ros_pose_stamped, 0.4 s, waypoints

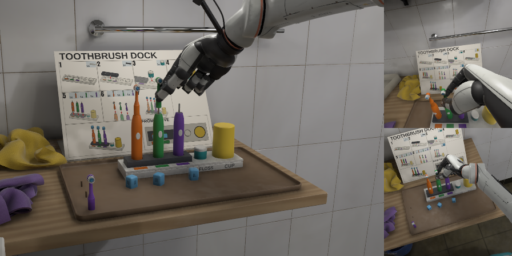R 677 98 995, 32 58 -75, 87 -50 -2, 0, tips 22 54 177, 23 81 178, 9 63 93, -14 59 84, -31 58 76. Camera -197 671 1190, 77 -58 -26, -60 -80 3
pose: {position: {x: 0.6768, y: 0.0979, z: 0.9946}, orientation: {x: -0.813, y: -0.464, z: -0.299, w: 0.185}}
gripper: {position: 0.0000}
thumb: {thumb_x: 0.0219, thumb_y: 0.0539, thumb_z: 0.1765}
index: {index_x: 0.0229, index_y: 0.0811, index_z: 0.1780}
middle: {middle_x: 0.0090, middle_y: 0.0632, middle_z: 0.0930}
ring: {ring_x: -0.0144, ring_y: 0.0588, ring_z: 0.0835}
little: {little_x: -0.0305, little_y: 0.0582, little_z: 0.0755}

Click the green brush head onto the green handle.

pose: {position: {x: 0.6763, y: 0.0983, z: 0.9949}, orientation: {x: -0.813, y: -0.464, z: -0.299, w: 0.185}}
gripper: {position: 0.0001}
thumb: {thumb_x: 0.0222, thumb_y: 0.0592, thumb_z: 0.1750}
index: {index_x: 0.0234, index_y: 0.0767, index_z: 0.1767}
middle: {middle_x: 0.0089, middle_y: 0.0625, middle_z: 0.0933}
ring: {ring_x: -0.0147, ring_y: 0.0587, ring_z: 0.0834}
little: {little_x: -0.0298, little_y: 0.0579, little_z: 0.0762}
